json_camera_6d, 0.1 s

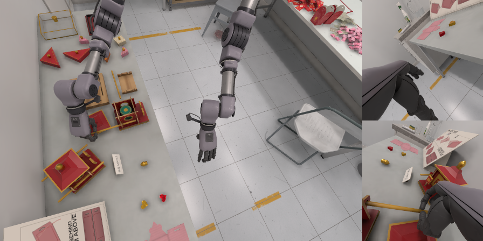R -382 60 733, 3 38 93, 1 93 -38, 0, tips 15 35 108, 21 51 109, 5 45 63, -12 43 55, -27 39 54. L 89 132 787, -10 42 90, -10 -91 41, 96, tips 15 12 123, 26 -105 124, 5 -106 125, -16 -106 122, -40 -102 103. Base. Camera 1570, 10 -42 -90
{"right": {"position": [-0.382, 0.060, 0.733], "rotation": [1.000, -0.024, -0.020, 0.015, 0.926, -0.377], "gripper": 0.000, "thumb": [0.015, 0.035, 0.108], "index": [0.021, 0.051, 0.109], "middle": [0.005, 0.045, 0.063], "ring": [-0.012, 0.043, 0.055], "little": [-0.027, 0.039, 0.054]}, "left": {"position": [0.089, 0.132, 0.787], "rotation": [-0.990, 0.045, -0.134, -0.097, -0.906, 0.413], "gripper": 0.096, "thumb": [0.015, 0.012, 0.123], "index": [0.026, -0.105, 0.124], "middle": [0.005, -0.106, 0.125], "ring": [-0.016, -0.106, 0.122], "little": [-0.040, -0.102, 0.103]}, "base": [0.000, 0.000, 0.000]}

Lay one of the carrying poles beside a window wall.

{"right": {"position": [-0.374, 0.058, 0.735], "rotation": [0.999, -0.024, -0.020, 0.015, 0.926, -0.377], "gripper": 0.000, "thumb": [0.017, 0.041, 0.105], "index": [0.021, 0.045, 0.105], "middle": [0.005, 0.045, 0.063], "ring": [-0.012, 0.043, 0.055], "little": [-0.028, 0.038, 0.054]}, "left": {"position": [0.089, 0.132, 0.787], "rotation": [-0.990, 0.045, -0.134, -0.097, -0.906, 0.413], "gripper": 0.096, "thumb": [0.015, 0.012, 0.123], "index": [0.026, -0.105, 0.124], "middle": [0.005, -0.106, 0.125], "ring": [-0.016, -0.106, 0.122], "little": [-0.040, -0.102, 0.103]}, "base": [0.000, 0.000, 0.000]}
